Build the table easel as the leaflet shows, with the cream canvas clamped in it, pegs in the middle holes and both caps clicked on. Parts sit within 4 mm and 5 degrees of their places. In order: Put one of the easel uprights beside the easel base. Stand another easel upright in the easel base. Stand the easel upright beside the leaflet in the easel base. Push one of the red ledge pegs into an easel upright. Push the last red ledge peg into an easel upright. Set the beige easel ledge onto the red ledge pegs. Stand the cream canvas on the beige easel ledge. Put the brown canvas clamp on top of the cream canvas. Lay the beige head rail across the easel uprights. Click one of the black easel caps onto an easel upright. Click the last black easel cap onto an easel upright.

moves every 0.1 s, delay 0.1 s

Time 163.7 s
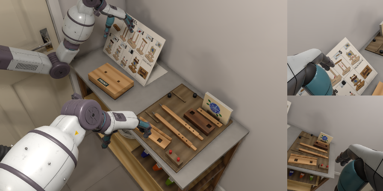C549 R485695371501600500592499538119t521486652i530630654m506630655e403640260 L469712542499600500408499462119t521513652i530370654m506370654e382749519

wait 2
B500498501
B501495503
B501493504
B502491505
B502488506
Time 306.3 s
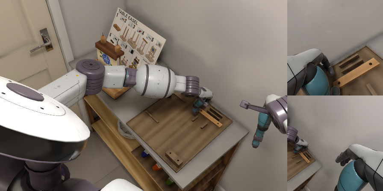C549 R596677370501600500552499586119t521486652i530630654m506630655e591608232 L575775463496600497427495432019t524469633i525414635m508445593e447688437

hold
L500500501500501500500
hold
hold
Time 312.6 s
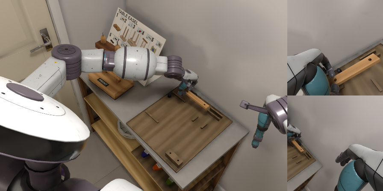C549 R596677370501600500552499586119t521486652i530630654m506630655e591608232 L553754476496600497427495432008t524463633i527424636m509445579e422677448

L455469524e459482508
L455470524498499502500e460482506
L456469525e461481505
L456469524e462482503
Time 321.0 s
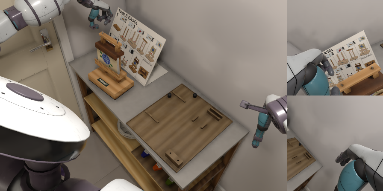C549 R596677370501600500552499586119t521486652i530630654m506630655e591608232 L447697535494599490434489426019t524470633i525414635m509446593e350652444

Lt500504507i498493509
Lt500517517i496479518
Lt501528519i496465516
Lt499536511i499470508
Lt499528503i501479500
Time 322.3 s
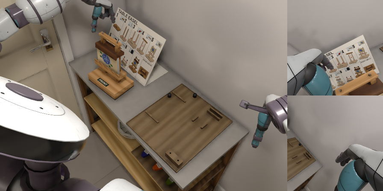C549 R596677370501600500552499586119t521486652i530630654m506630655e591608232 L453692533495599490435490425072t522505653i522378655m509446593e352650444

L548495476501489500500t500489500i500509500e520495508
L551500474501488500500t500489500i500510500e524496509
L552499474501488500500t500489500i500511500e529495510
L552500473501487500500t500489500i500510500e532495510
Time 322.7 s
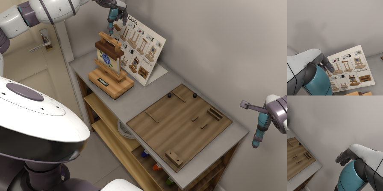C549 R596677370501600500552500586119t521486652i530630654m506630655e591608232 L472690523497600491447491415052t521491653i521391655m509446593e360647447

L552501473501487501500t500490500i500510500e536496510
L550502474501488501500t500490500i500510500e538497509
L548507476501489500500t500491500i500511500e539498508
L543518479501489500500t500491500i501511500
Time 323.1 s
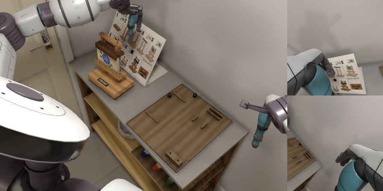C549 R596677370501600500552499586119t521486652i530630654m506630655e591607232 L496691511498600492465492407031t521477653i521406655m509446593e378645452

L537530481501490500500t500491500i501507500
L531541484501492500500t500498500i501506500
L526548487501493500500t500497500i500505500e525518503
L524552488501493500500t500500499i500502500e525519502
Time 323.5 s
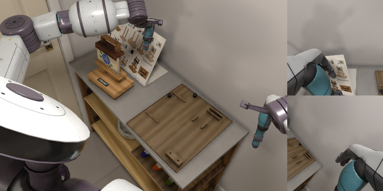C549 R596677370501600500552500586119t521486652i530630654m506630655e591608232 L508703505499600493476493403021t521471653i523413655m509446593e387649453

L524552488501493500500t501493499i501507499m500500498e527521501
L525551487501493500500t500498500i500501500m500500501e528524499
L525551487501493500500t500498500i500504499m499500500e530525498
L524552487501493500500t499501500i499498500m500500501e530525497
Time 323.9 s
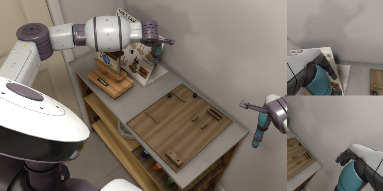C549 R596677370501600500552499586119t521486652i530630654m506630655e591608232 L518724500500600494486494401014t522467653i523418655m509446592e398658453

L524553487501493500500t500501500i500498500e531526496
L525552488501493500500e533527494
L525552488501493500500e534527492
L523550488501494500500e533527491
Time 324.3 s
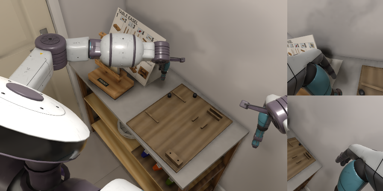C549 R596677370501600500552500586119t521486652i530630654m506630655e591608232 L528745495500600494495494400016t521468653i523416655m509446593e411668452

L521548489501494500500e530526490
L516543491501495500500e525523490
L511535494501497500500
L506524497
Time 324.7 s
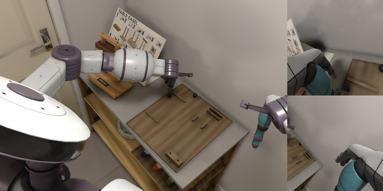C549 R596677370501600500552500586119t521486652i530630654m506630655e591608232 L535764490500600495503495400016t522468653i523416655m509446593e424679447

L502516499
hold
hold
hold
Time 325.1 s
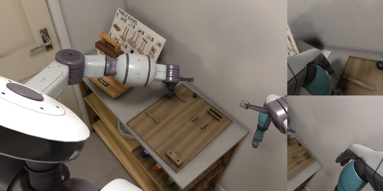C549 R596677370501600500552499586119t521486652i530630654m506630655e591608232 L536769490500600496503496400016t522468653i523416655m509446593e427683446

L499501499
L500502499
L500504500
L500505500
L499505499500499500500
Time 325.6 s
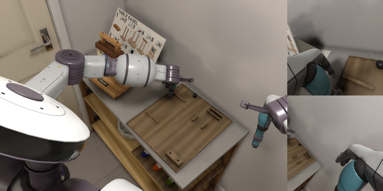C549 R596677370501600500552499586119t521486652i530630654m506630655e591608232 L536770490500600496503496400016t522468653i523416655m509446593e427683446

L500505499
L500505500
L500505500
L500505500
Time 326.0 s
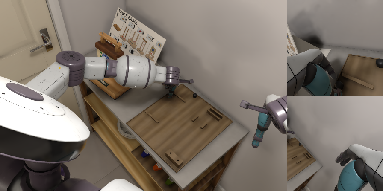C549 R596677370501600500552499586119t521486652i530630654m506630655e591608232 L536772490500600496504496400016t522468653i523416655m509446593e427685445

L500505500
L500506500
L500506500
L500506500
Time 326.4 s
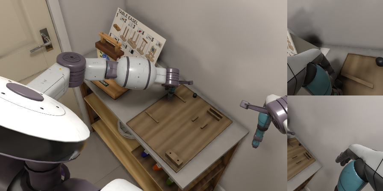C549 R596677370501600500552499586119t521486652i530630654m506630655e591608232 L536774490500600496504496400016t522468653i523416655m509446593e427686445

L500500500
hold
hold
hold
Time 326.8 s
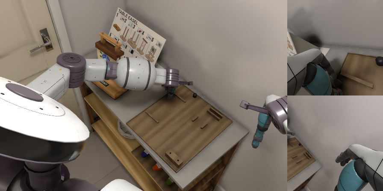C549 R596677370501600500552499586119t521486652i530630654m506630655e591608232 L536775490500600496504496400016t522468653i523416655m509446593e427686444

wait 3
Lt500497500i500503500
Lt500496500i500504500
hold
Lt499497500i500504500
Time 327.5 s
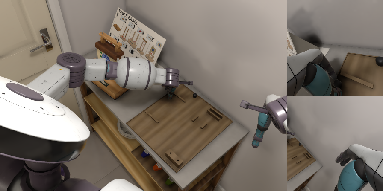C549 R596677370501600500552499586119t521486652i530630654m506630655e591608232 L536775490500600496504496400012t522465653i523419655m509446593e427686444

Lt500497500i501504500
Li501504500
Lt500497500i500504500
Lt500499500i500501500
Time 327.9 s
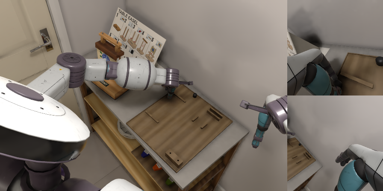C549 R596677370501600500552499586119t521486652i530630654m506630655e591608232 L536775490500600496504496400008t521462653i524423655m509446593e427686444

Lt501493498i501507498m500500498
Lt501486496i502514495m500501496
Lt502483495i503516494
Lt502483495i503517495m500500496
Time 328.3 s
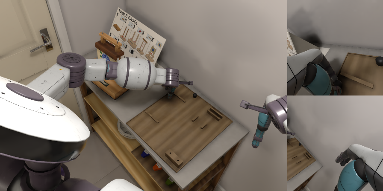C549 R596677370501600500552499586119t521486652i530630654m506630655e591608232 L536775490500600496504496400005t521461653i524425654m509446590e427686444

Li502515495m500500496
Lt502486496i502512496m500500496
Lm500500496
Lt502489497i502509497m500500496
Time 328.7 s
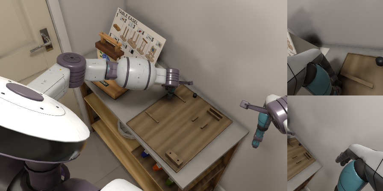C549 R596677370501600500552499586119t521486652i530630654m506630655e591608232 L536775490500600496504496400005t521461653i524425654m509446585e427686444

Lt501491498i500507498m500500496
Lt502493499i500505499m500500496
Lm500499497
Lt502493498
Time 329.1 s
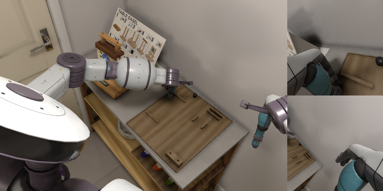C549 R596677370501600500552499586119t521486652i530630654m506630655e591608232 L536775490500600496504496400005t521461653i524424655m509446580e427686444

Li501507498m500498499
hold
hold
hold
hold
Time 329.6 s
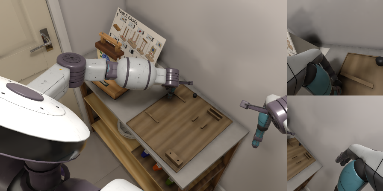C549 R596677370501600500552499586119t521486652i530630654m506630655e591608232 L536775490500600496504496400006t522461653i524424655m509444579e427686444

hold
L500497500
L500492500
L499483500
L497474501500501500500
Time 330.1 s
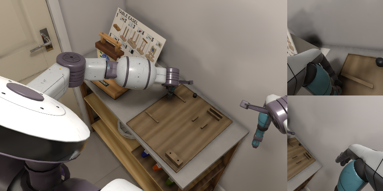C549 R596677370501600500552499586119t521486652i530630654m506630655e591608232 L536773490500600496504496400006t522461653i524424655m509444579e427686445

L492465503500503500500e484481509
L485460506499506500500e476476511
L476458509499509501500t501492498e465474512
L468458511498512501500t501490498i501509498e457475511
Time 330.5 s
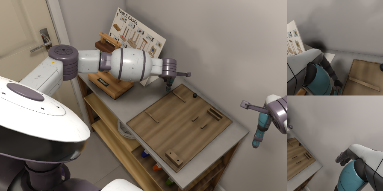C549 R596677370501600500552499586119t521486652i530630654m506630655e591608232 L532759491500600496499496400006t522461653i524424655m509444579e421679448

L464459513498513501500t501489497i501511497e452475510
L463458514498514500500t501487497i502513496e451475507
L463458514498514501500t502485496i503515495e453476505
L463458514498514501500t502484495i503516494e454477502
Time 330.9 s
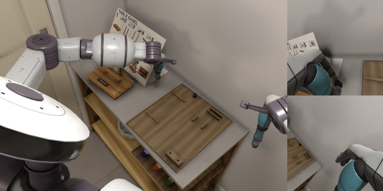C549 R596677370501600500552499586119t521486652i530630654m506630655e591608232 L518742496498600494480494402006t521461653i524425655m509444579e403669452

L463459513497513501500e456478500
L463457513498513500500t502482495i502517495e457478498
L464456514498513500500i502516495e460479496
L464456513498513501500e463481495
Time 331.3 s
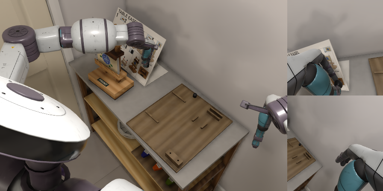C549 R596677370501600500552499586119t521486652i530630654m506630655e591608232 L503725502496600493463492408005t521460653i524425654m509444579e385660452

L465456513498512501500e467481494
L466456513498512500500e469483494
L467455513498512500500e471483493
L466457513498512500500e474485493
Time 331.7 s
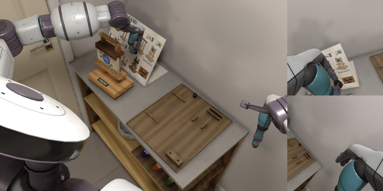C549 R596677370501600500552500586119t521486652i530630654m506630655e591608232 L487705508493599492445489417005t521460653i524425655m509444579e367651450

L467457513499511500500
L467463513499510501500
L471478511499508501500
L476495510499506500500
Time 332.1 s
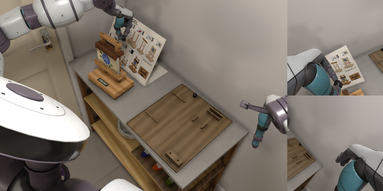C549 R596677370501600500552499586119t521486652i530630654m506630655e591608232 L475691512492599492435489425005t521460653i524425655m509444579e360647447

L483511507499504500500t504482494
L489517505t504488497i502511497
L495516502t503490497i501509497
L498509500t502492498i501507498
